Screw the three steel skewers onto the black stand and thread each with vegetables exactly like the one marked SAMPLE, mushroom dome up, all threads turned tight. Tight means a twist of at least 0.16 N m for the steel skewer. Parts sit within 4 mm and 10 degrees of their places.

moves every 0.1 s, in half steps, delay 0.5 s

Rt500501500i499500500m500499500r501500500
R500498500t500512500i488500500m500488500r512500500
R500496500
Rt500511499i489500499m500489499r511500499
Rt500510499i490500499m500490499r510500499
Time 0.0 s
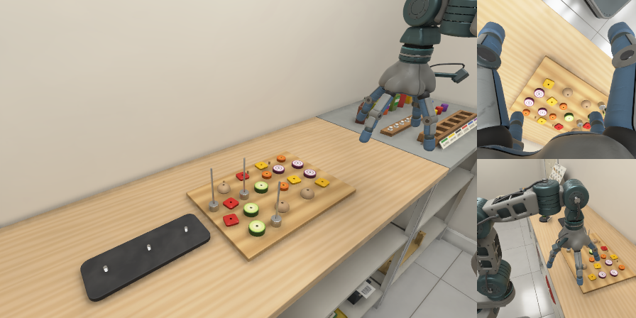C531 R593572402500600500411500455160t500407658i593500658m500593658r407500658e621519337

Rt500511500i489500500m500489500r511500500
Rt500513500i488500500m500488500r512500500
Rt500513500i488500500m500488500r512500500
Rt500512500i488500500m500488500r512500500
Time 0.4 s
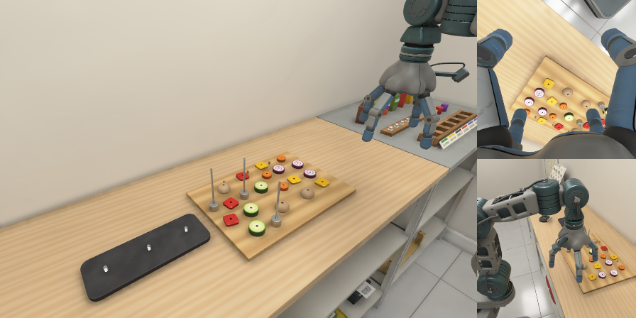C531 R593572402500600500411500455146t500418658i583500658m500583658r417500658e621519337

R500496500t500512500i488500500m500488500r512500500
R500484500t500512500i488500500m500488500r512500500e500486500
R500468500t500512500i488500500m500488500r512500500e500468500
R500458500t500512500i488500500m500488500r512500500e500458500
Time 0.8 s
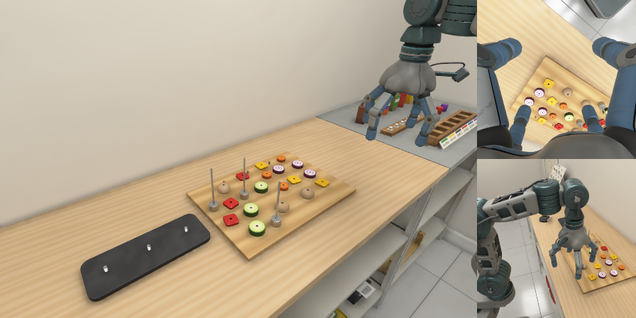C531 R593572402500600500411500455119t500432657i570500658m500570658r430500658e621519337

R500456500t500512500i488500500m500488500r512500500e500458500
R500460500t500512500i488500500m500488500r512500500e500458500
R500474500t500512500i488500500m500488500r512500500e501468498
Rt500512500i487500500m500487500r513500500
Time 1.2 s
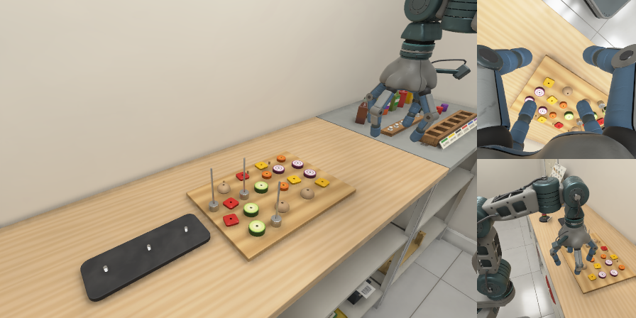C531 R593569402500600500411500455090t500447657i556500658m500556658r444500658e621518337

R500500500t500512500i487500500m500487500r513500500
Rt500505500i487500500m500487500r513500500
Rt500504500i494500500m500494500r506500500
Rt500501500
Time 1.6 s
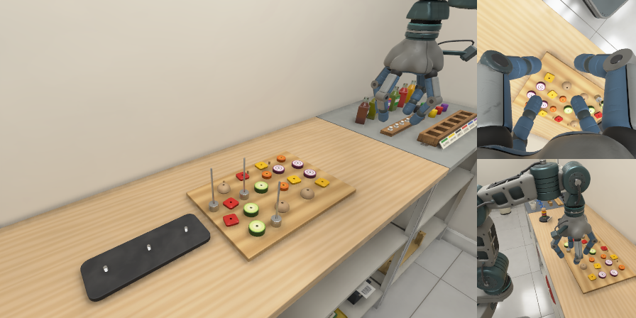C531 R593560402500600500411500455062t500462657i543500658m500543658r457500658e621509337

Rt500506498i494500497m500494497r506500497 B500500501
Rt500501500i498500500m500498500r502500500 B500500506
Rt500503499i494500498m500494498r506500498 B500500513
Rt500498501i501500501m500501501r499500501 B500500522
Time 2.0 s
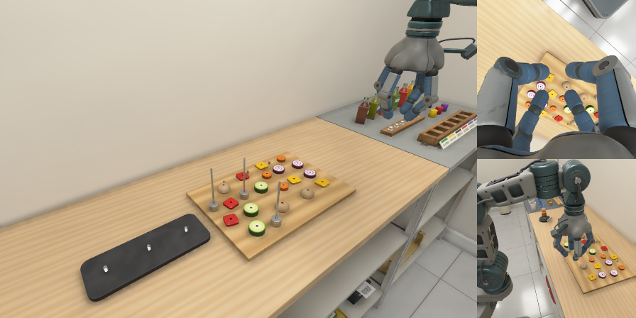C531 R593560402500600500411500455035t500474658i528500658m500528658r472500658e621507337

R498500499 B500500529
Ri502500501m500502501r498500501 B500500535
B500500541
B500500547
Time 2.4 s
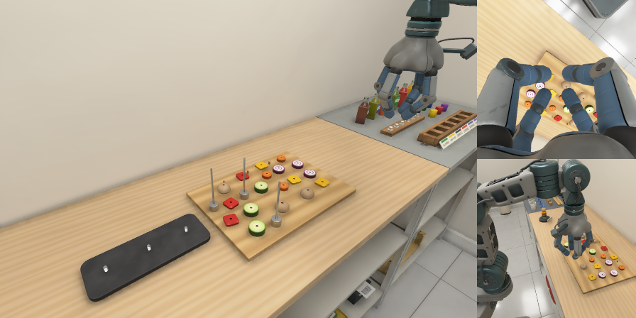C531 R592560402500600500411500454028t500477657i524500657m500524657r476500657e621507337

R499500499 B500500553
B500500558
B500500563
B500500567
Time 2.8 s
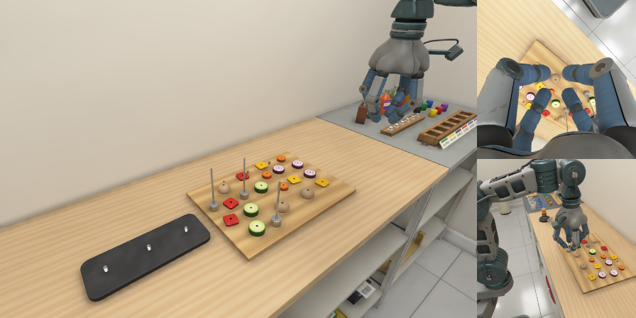C531 R580560396500600500416500446029t500476657i524500657m500524657r476500657e616507334

R500498500 B500500571
B500500574
B500500577
B500500580
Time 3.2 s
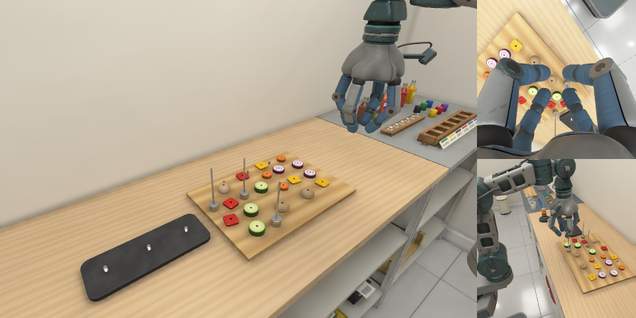C531 R561560383500600500427500432030t500476657i524500657m500524657r476500657e607507329

R499500498 B500500582
B500500582
B500500582
B500500582
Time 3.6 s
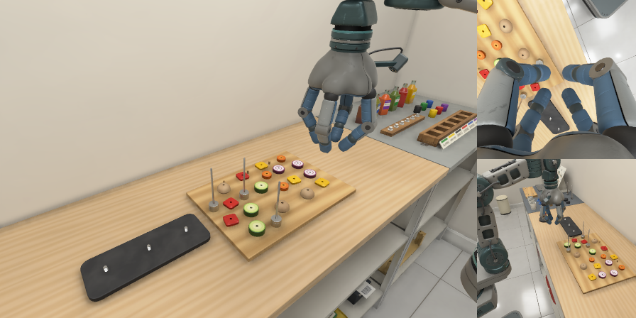C531 R540560362500600500443500418030t500476657i524500657m500524657r476500657e597507319

B500500581
B500500580
B500500577
B500500574
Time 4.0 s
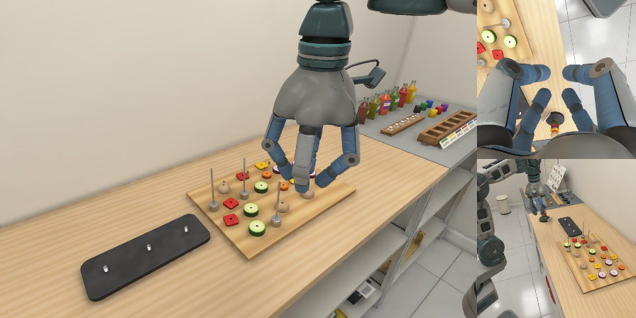C531 R522560332500600500466500406030t500476657i524500657m500524657r476500657e588507306

R500500502 B500500570
B500500566
B500500561
B500500556
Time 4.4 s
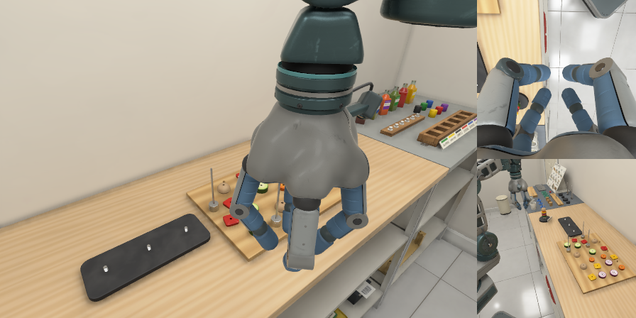C531 R513560300500600500490500400030t500476657i524500657m500524657r476500657e583507291

B500500551
B500500545
R501500503 B500500538
B500500531
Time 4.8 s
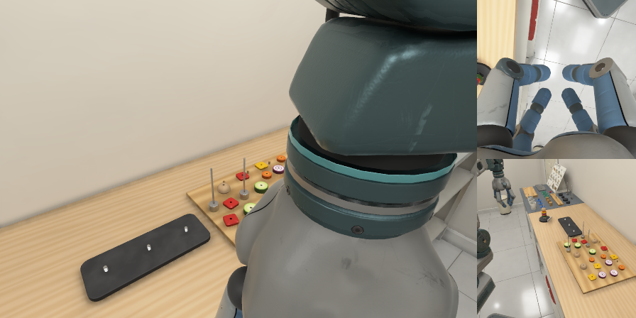C531 R511560271500600500511500401030t500476657i524500657m500524657r476500657e582507277

B500500524
B500500518
R499500502 B500500511
B502500504
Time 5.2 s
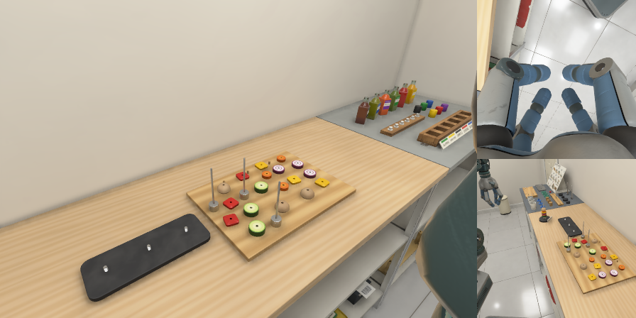C531 R514560251500600500526500404030t500476657i524500657m500524657r476500657e583507266

B511500500
B525500499
B539500499
B545500499
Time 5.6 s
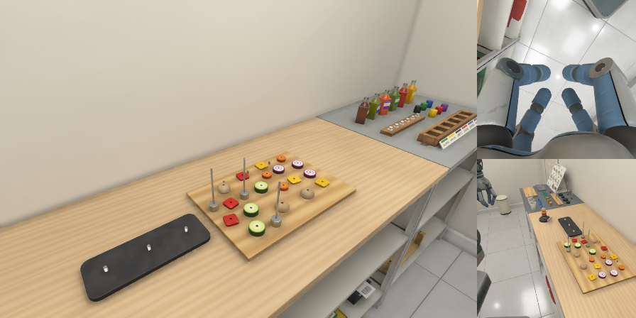C531 R516560242500600500533500406030t500476657i524500657m500524657r476500657e584507262

B542500500
B532500500
B518500500
B506500497
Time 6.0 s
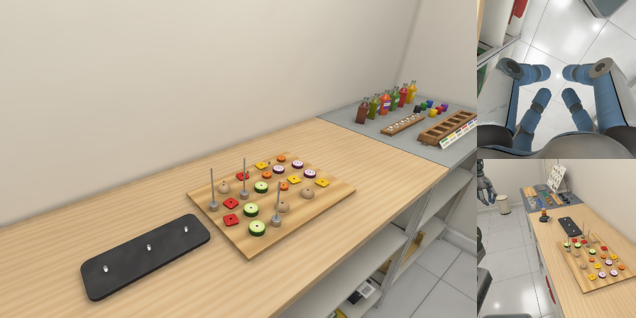C531 R509560239500600500533500406030t500476657i524500657m500524657r476500657e579507259

B502500491
B503500482
B506500474
B508500466
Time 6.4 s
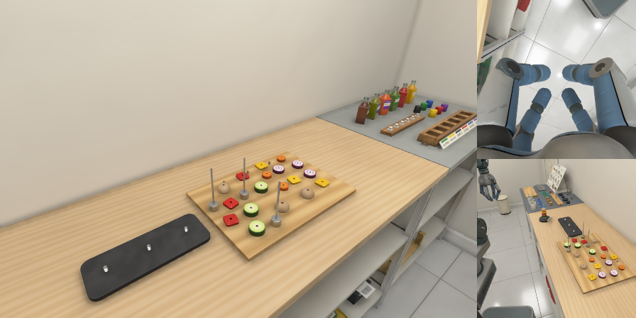C531 R493560234500600500533500406030t500476657i524500657m500524657r476500657e562507254

R499500502 B509500459
B511499452
B513499446
R499500502 B515499441
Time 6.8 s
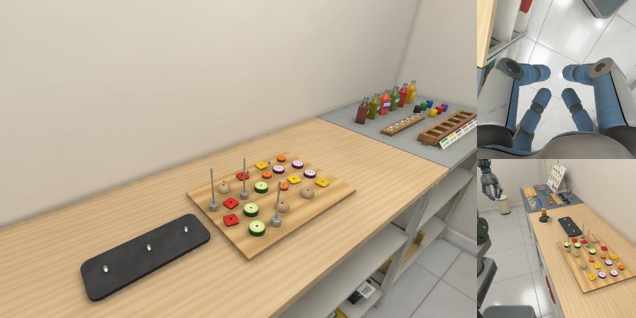C531 R490560238500600500530500405030t500476657i524500657m500524657r476500657e560507254

B516499436
B517499431
R500500502 B518499427
B518499424
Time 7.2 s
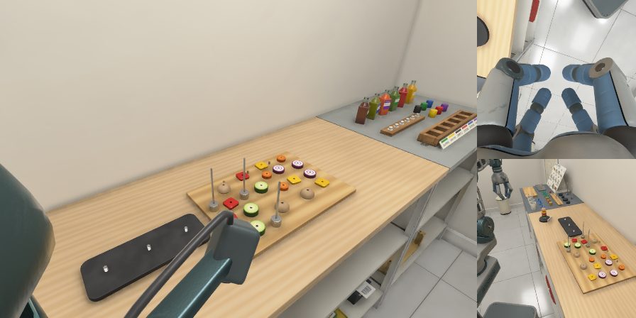C531 R483560255500600500517500401030t500476657i524500657m500524657r476500657e554507261

B519498421
B520498419
R500500502 B520498420
B519498421
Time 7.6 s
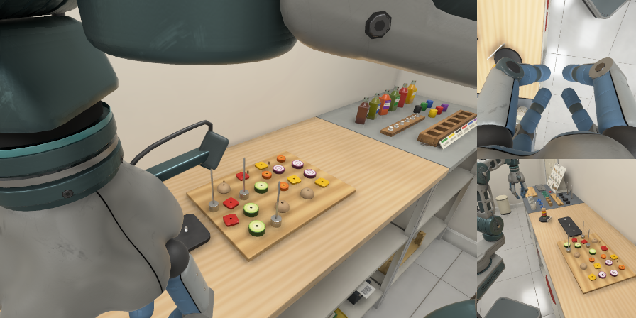C531 R476560282500600500496500400030t500476657i524500657m500524657r476500657e547507273

B519498422
B519498423
B519498426
B518498429
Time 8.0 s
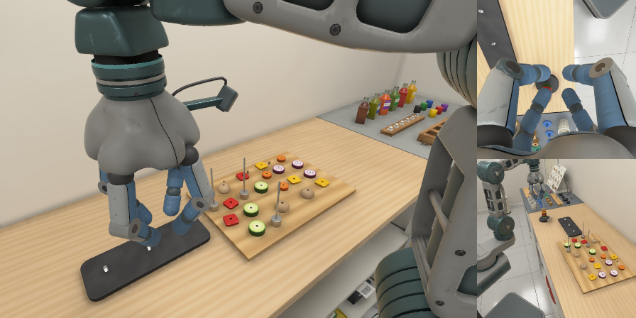C531 R475560317500600500472500404030t500476657i524500657m500524657r476500657e542507290

B516499434
B515499439
B514499443
B512499448
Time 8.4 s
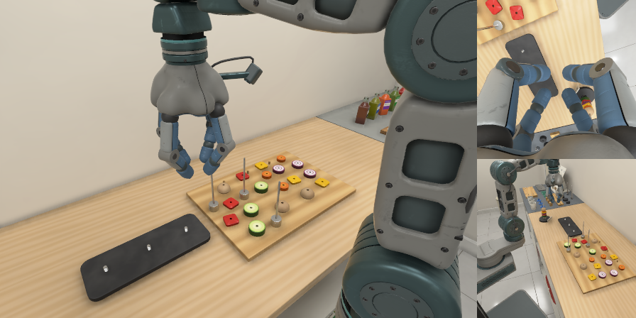C531 R482560349500600500449500414030t500476657i524500657m500524657r476500657e541507307

R499500498 B511499455
B509499462
B507499470
B505499478
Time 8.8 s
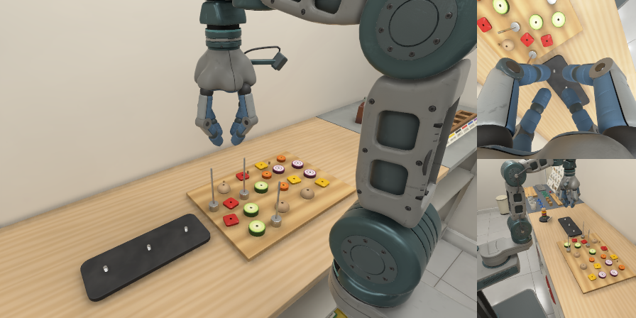C531 R494560374500600500433500426030t500476657i524500657m500524657r476500657e543507322

B503499485
R499500498
hold
hold
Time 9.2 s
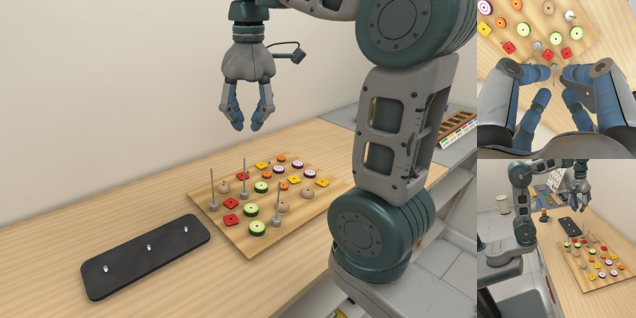C531 R504560389500600500424500435030t500476657i524500657m500524657r476500657e546507331

hold
B500500500 E499500
E486497
E459492
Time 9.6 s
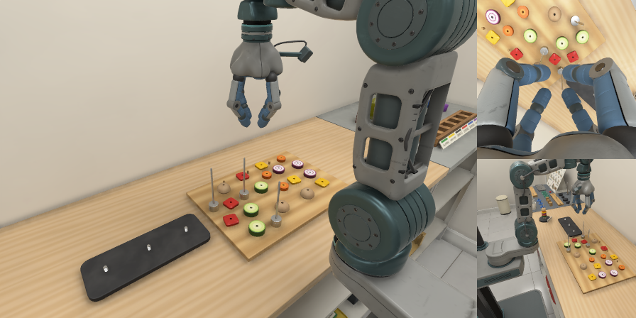C531 R507560393500600500421500438030t500476657i524500657m500524657r476500657e548507334

E428486
E408482
E407482
E428486
hold
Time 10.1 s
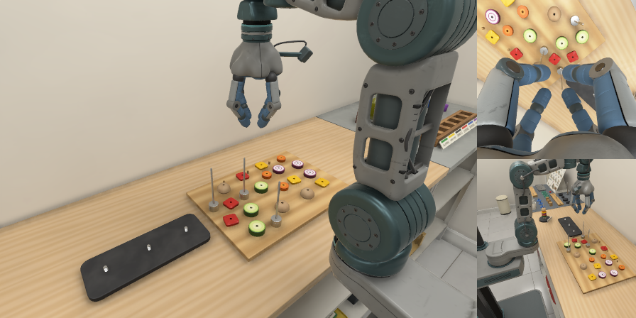C531 R507560393500600500421500438030t500476657i524500657m500524657r476500657e548507334

hold
hold
hold
hold
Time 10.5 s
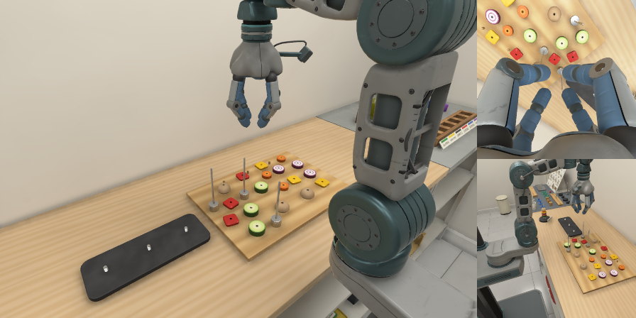C531 R507560393500600500421500438030t500476657i524500657m500524657r476500657e548507334

hold
hold
R490510498500494500500
R475522497500486500500
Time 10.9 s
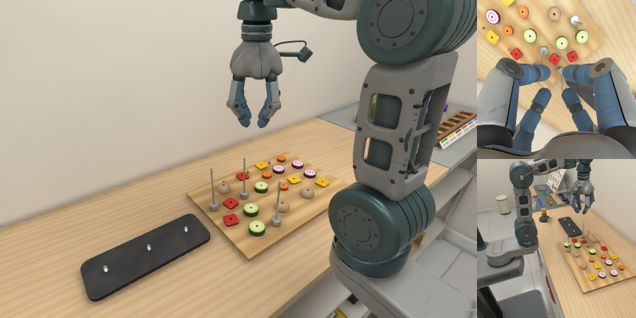C531 R507560393500600500421500438030t500476657i524500657m500524657r476500657e548507334

R458540497500474500500
R445554499500466500500
R439560499500462500500
R435560497500462500500
R437560496502462501500
R440556495501464503500
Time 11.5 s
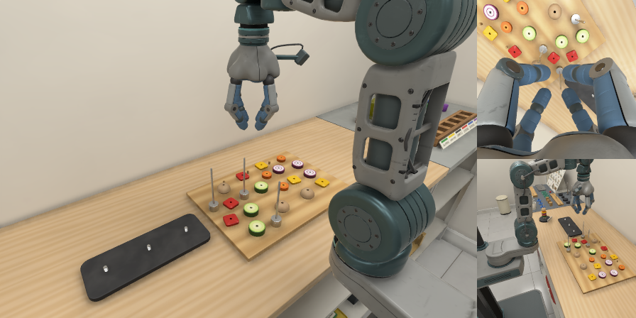C531 R505562392500600500425500434030t500476657i524500657m500524657r476500657e547507335

R455544496501472503500
R468528499502480501500
R485514501500490500500
hold
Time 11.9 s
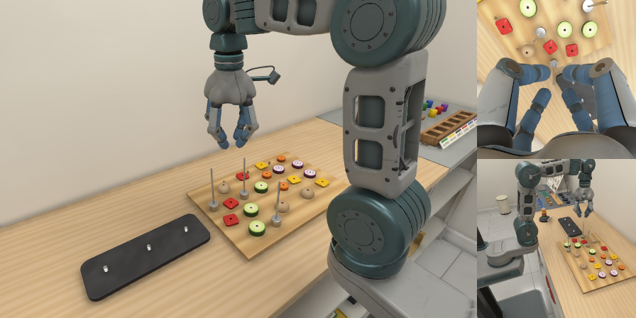C531 R492575392501600499445500417030t500476657i524500657m500524657r476500657e540508339

hold
hold
R500512500
R499528502
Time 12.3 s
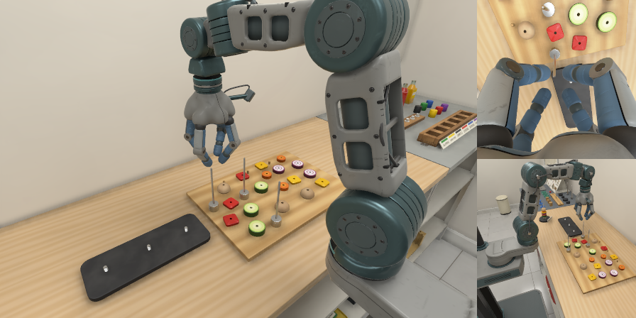C531 R482584391501600500464500407030t500476657i524500657m500524657r476500657e534510342

R499554502
R499576502t500505500i495500500m500495500r505500500
R500588500
R500584500t500505500i495500500m500495500r505500500
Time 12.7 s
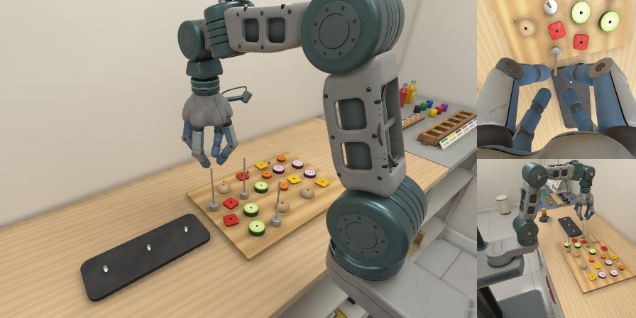C531 R482585391500600500465500406030t500476657i524500657m500524657r476500657e533511342

R502564501t500501500i499500500m500499500r501500500
R502540501t500507497i491500496m500491496r509500496
R502518501t500502500i497500500m500497500r503500500
R500504500t500507497i490500495m500490495r510500495
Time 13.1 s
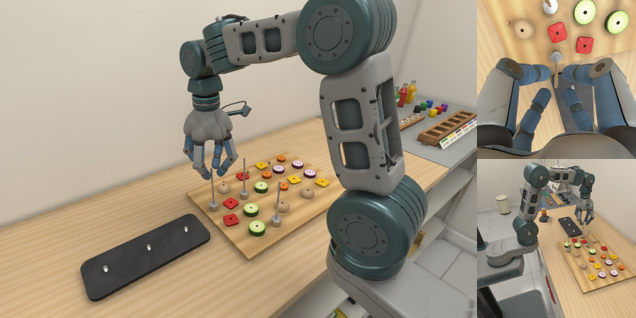C531 R481596392501600500465500406028t500476658i524500657m500524657r476500657e532512344

Rt500511494i483500490m500483490r517500490
Rt500501500i498500500m500498500r502500500
Rt500499501i500500501m500501501r500500501
Rt500505498i491500495m500491496r510500495
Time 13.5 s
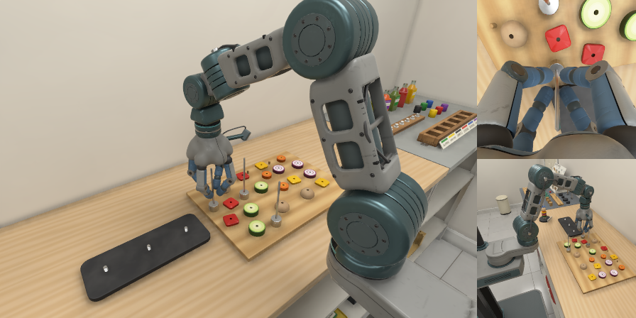C531 R481610392501600499465500406018t500482657i519500657m500518657r481500657e529514348

Rt500515491i478500485m500478485r522500485
Rt500517489i474500481m500475482r526500481
Rt500515490i476500482m500477483r524500482
Ri476500483
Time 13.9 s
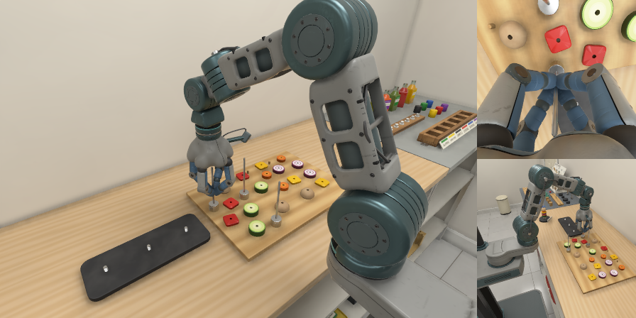C531 R481611392500600500465500406001t500489654i510500653m500509653r490500653e528514348

R500492500m500478484
R500484500
R500468500
R500458500
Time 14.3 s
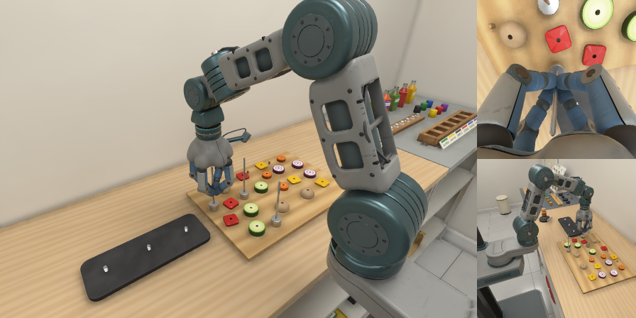C531 R481611392500600500465500406000t500490654i509500653m500508653r491500653e528514348

R501460498
R500470500
R500484500500500500500
hold
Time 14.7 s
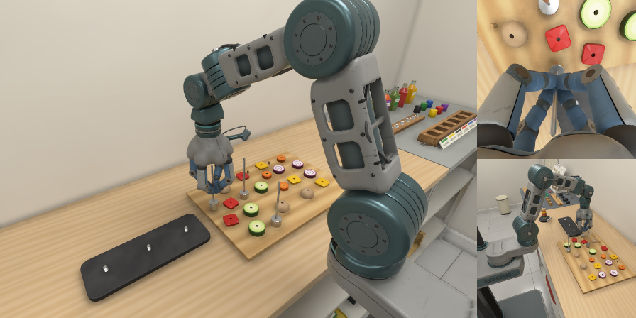C531 R481608392500600500465500406000t500490654i509500653m500508653r491500653e529513347

hold
hold
R490498492500492500500
R479496482500482500500
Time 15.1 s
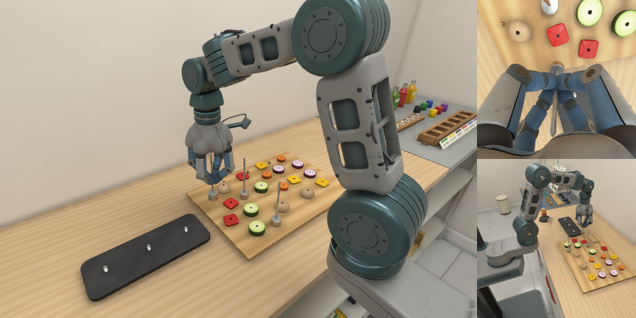C531 R481601392500600500465500406000t500490654i509500653m500508653r491500653e531512345

R466494470500474500500
R458494463500468500500
R455494460500464500500
R456494458500462500500
R455492460500462500500
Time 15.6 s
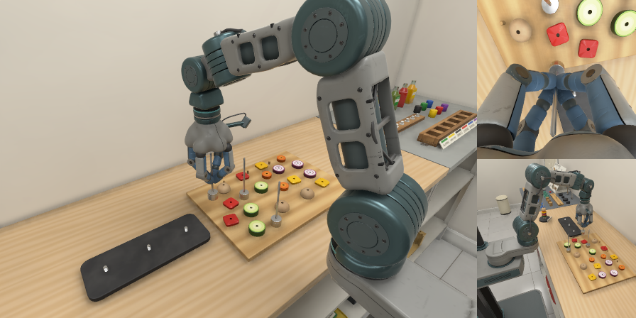C531 R481601391500600500467500406000t500490654i509500653m500508653r491500653e531512345

R455492460499464502500t500517489i478500484m500482487r522500484
R456494458499464502500
R456494458500464500500
R455492460500464500500
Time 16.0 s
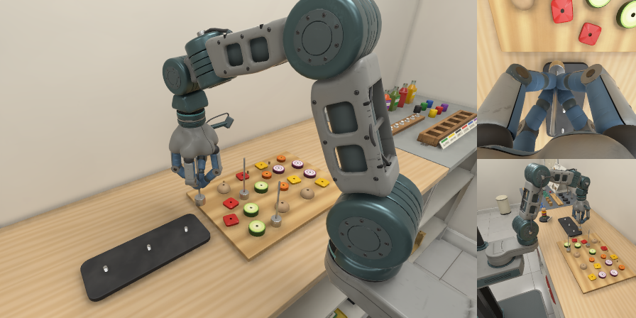C531 R472599384500600500489500401000t500490654i509500653m500508653r491500653e527512343

R455494460500464500500
R455494460500462500500i478499484m500484488r522499484
R453494459499462502500i478498484r522498484
R455492460499464502500t500518488i478498484r522498484
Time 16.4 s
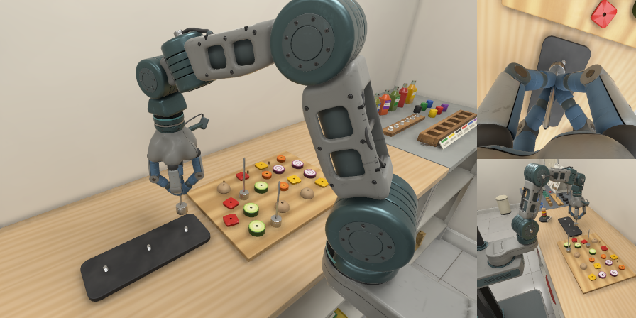C531 R463598375500600500517500401000t500488655i508500653m500505651r492500653e523513340

R457492461500464500500i478498484r522498484
R455492460500464500500i478498484r522498484
R455494460500464500500i478498484m500484489r522498484
R455494460500464500500i478497484r522497484
